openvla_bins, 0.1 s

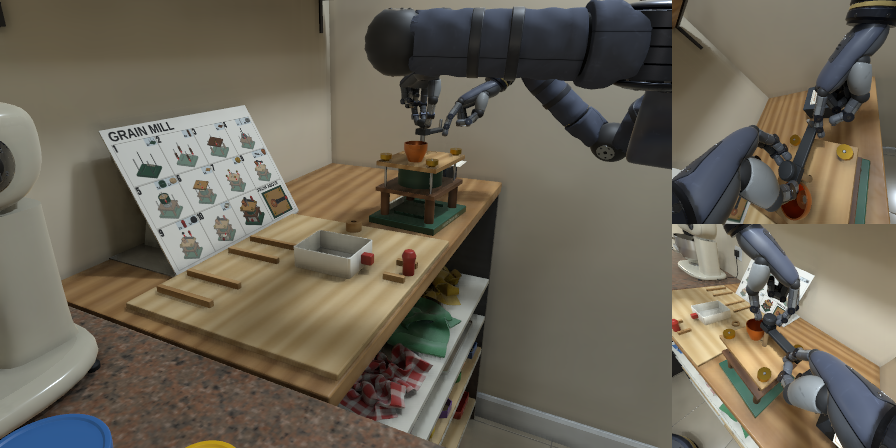R 332 -221 1185, -4 100 2, -99 -4 16, 0, tips 32 78 95, 29 110 121, 5 40 64, -10 37 59, -22 37 54. L 204 -241 1114, 1 94 35, 23 34 -91, 29, tips 15 -25 124, 23 -69 126, 6 -69 126, -10 -39 62, -22 -40 57. Camera 1308, -1 -94 -35

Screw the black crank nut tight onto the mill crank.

128 128 128 128 128 128 0 128 128 128 128 128 128 128 128 128 128 128 128 128 128 128 128 128 129 127 89 113 76 128 128 128 128 128 128 128 128 128 128 128 129 128 128 128
